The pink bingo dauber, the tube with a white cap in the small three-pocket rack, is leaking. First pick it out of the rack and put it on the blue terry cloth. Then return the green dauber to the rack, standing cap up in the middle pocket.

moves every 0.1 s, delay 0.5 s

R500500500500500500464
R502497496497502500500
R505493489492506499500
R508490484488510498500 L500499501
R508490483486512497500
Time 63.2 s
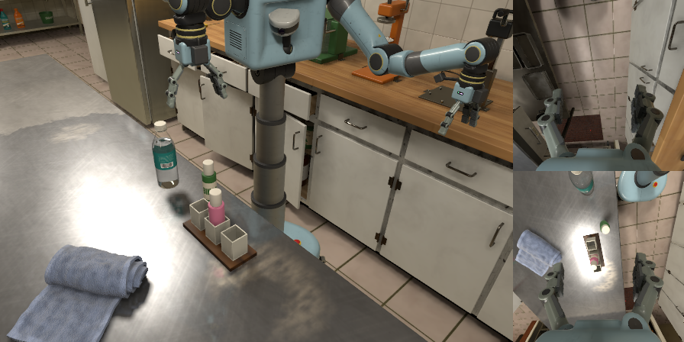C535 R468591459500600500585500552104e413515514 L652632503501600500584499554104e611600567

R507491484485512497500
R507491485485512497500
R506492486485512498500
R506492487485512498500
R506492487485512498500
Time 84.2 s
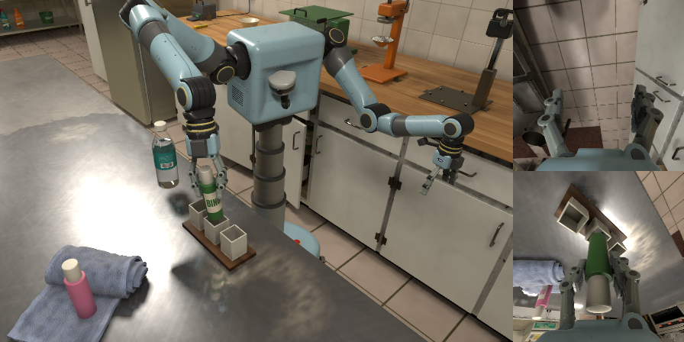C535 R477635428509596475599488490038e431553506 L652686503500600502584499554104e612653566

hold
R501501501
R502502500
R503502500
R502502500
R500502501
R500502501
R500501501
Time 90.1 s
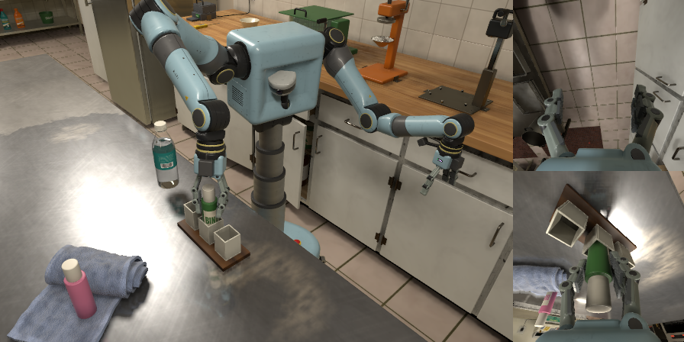C535 R476650428496597474599500486038e439555500 L652686503500600502584499554104e612653566

R500499500
hold
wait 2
R500500501500500500517
hold
hold
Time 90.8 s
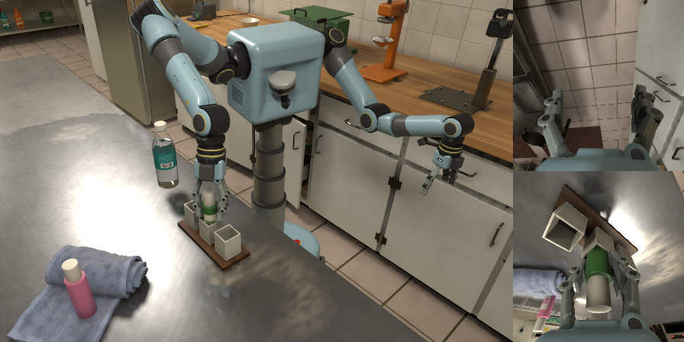C535 R476651428496597474599500486038e440555499 L652686503500600502584499554104e612653566

hold
R499496500500500500520
R500489500
R500479500
R500467500
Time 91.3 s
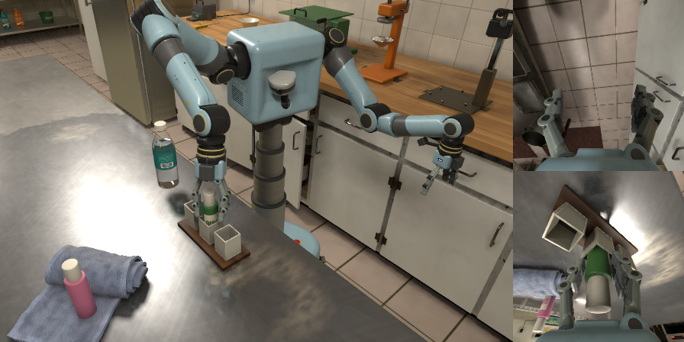C535 R476651428496597474599500486052e440555499 L652686503500600502584499554104e612653566

R500459501
R500455500
R500457500
R500463500
R500471500
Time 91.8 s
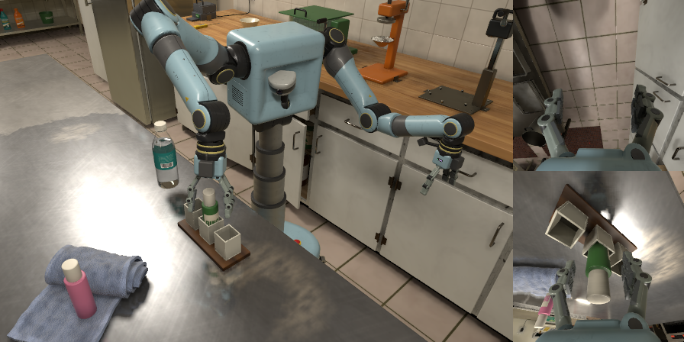C535 R476646428496597474599500486076e439553502 L652686503500600502584499554104e612653566

R499479500
R500486500
hold
R500498500
hold
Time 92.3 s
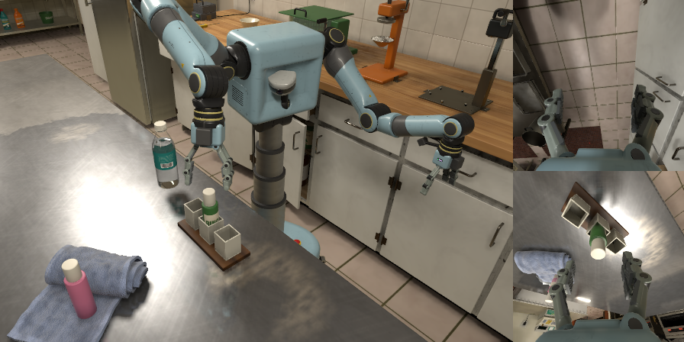C535 R476627428496597474599500486076e439547507 L652686503499600502584499554104e612653566

hold
hold
hold
hold
hold
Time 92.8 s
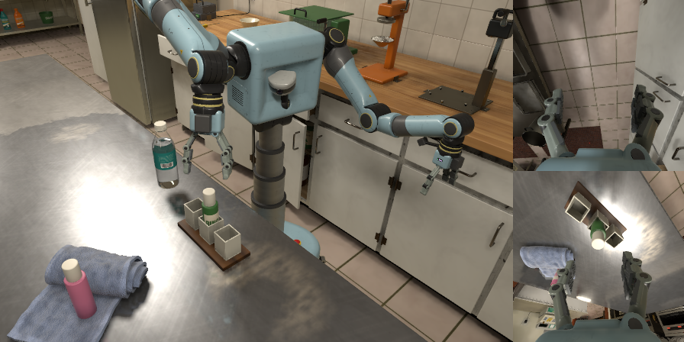C535 R476620428496597474599500486076e440544509 L652686503500600502584499554104e612653566

hold
hold
hold
hold
hold
